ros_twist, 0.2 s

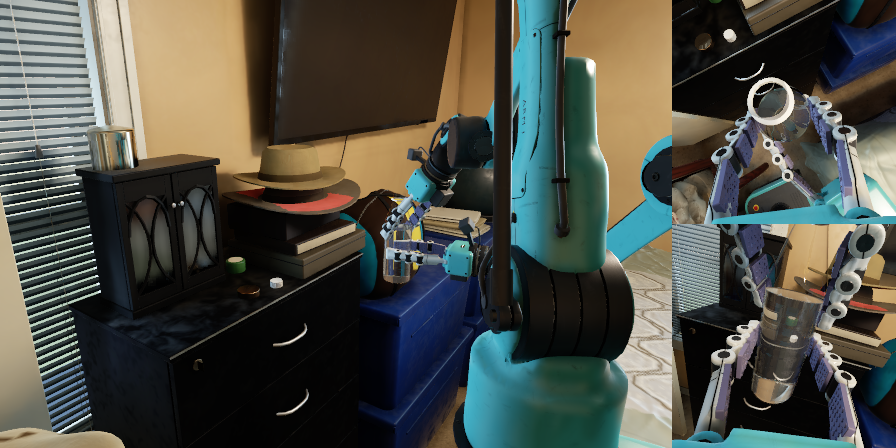R 438 557 151, -17 99 0, 99 17 0, 59. L 436 558 199, 15 55 -82, 97 -26 0, 59. Camera -428 120 498, 78 55 -29, 57 -82 0

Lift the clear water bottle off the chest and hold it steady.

right_twist: {linear: {x: 0.000, y: 0.000, z: 0.000}, angular: {x: 0.00, y: 0.00, z: 0.00}}
right_gripper: {position: 0.054}
left_twist: {linear: {x: 0.002, y: 0.001, z: -0.006}, angular: {x: -0.02, y: 0.01, z: 0.00}}
left_gripper: {position: 0.080}
